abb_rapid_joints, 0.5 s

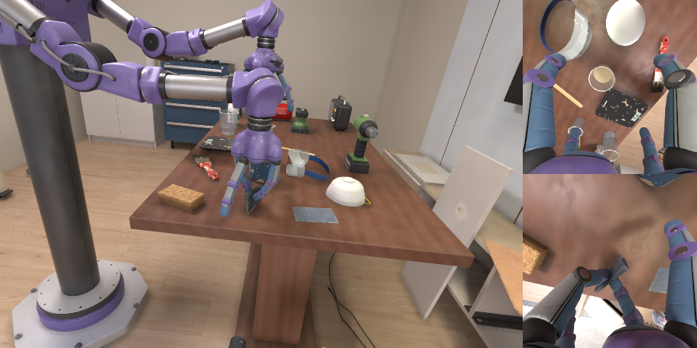R joints 47 1 45 37 -112 67, 734 -266 799, 0 0 -100, 86 -51 0, 0, tips 0 -9 178, 125 0 173, 0 9 178, -125 0 173. L joints 55 -15 55 47 -143 135, 732 90 979, 0 0 -100, -36 -93 0, 195, tips 0 110 179, 110 0 179, 0 -110 179, -110 0 179. Camera 738 -948 1158, 2 92 -40, 100 2 8
T_ROB_R: MoveAbsJ [46.9,0.7,44.9,37.0,-112.0,67.1], vmax, fine, tool0;
T_ROB_R: g_MoveTo 0.0;
T_ROB_R: Set_thumb [0.0,-9.5,178.1];
T_ROB_R: Set_index [124.6,0.0,172.7];
T_ROB_R: Set_middle [-0.3,9.2,178.2];
T_ROB_R: Set_ring [-124.5,0.0,172.9];
T_ROB_L: MoveAbsJ [55.1,-15.5,54.5,46.6,-142.8,134.6], vmax, fine, tool0;
T_ROB_L: g_MoveTo 195.4;
T_ROB_L: Set_thumb [0.0,109.8,178.8];
T_ROB_L: Set_index [109.9,0.0,178.8];
T_ROB_L: Set_middle [0.0,-109.9,178.8];
T_ROB_L: Set_ring [-109.9,0.0,178.8];

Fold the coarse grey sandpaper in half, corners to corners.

T_ROB_R: MoveAbsJ [33.7,-1.3,65.2,21.1,-101.0,62.5], vmax, fine, tool0;
T_ROB_R: Set_thumb [0.0,-4.5,175.1];
T_ROB_R: Set_index [118.7,0.0,176.2];
T_ROB_R: Set_middle [-0.3,2.2,174.2];
T_ROB_R: Set_ring [-116.9,0.0,176.4];
T_ROB_L: MoveAbsJ [55.1,-15.5,54.5,46.6,-142.7,134.5], vmax, fine, tool0;
